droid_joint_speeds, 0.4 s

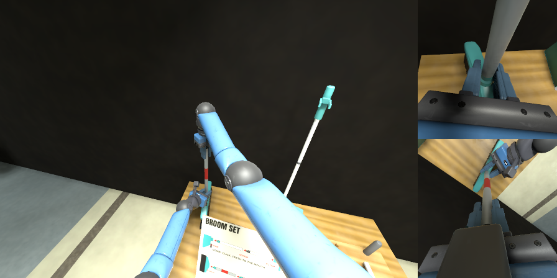R joints -20 76 32 0 -107 166, 714 15 427, 0 0 -100, -56 83 0, 18. L joints -12 21 62 36 -27 138, 717 12 144, 76 -45 -47, -51 -86 -1, 25. Torso joints 538. Base. Head 0 34. Camera 118 0 926, 82 0 -57, 0 -100 0

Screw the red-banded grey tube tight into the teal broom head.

[0.00, -0.02, 0.05, 0.00, -0.03, 0.00, 0.40, 0.00, -0.01, 0.01, -0.01, 0.00, 0.01, 0.41, 0.000, 0.000, 0.000, 0.000, 0.00, 0.00]
